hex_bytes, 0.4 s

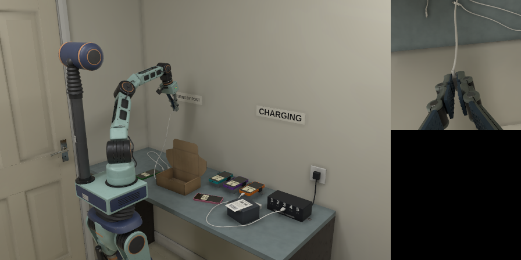R -132 514 2198, 21 92 33, -85 0 53, 7. Base. Camera 938, 0 29 96, 100 1 0

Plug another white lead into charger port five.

5AA82E29570454B63CFF2800800800
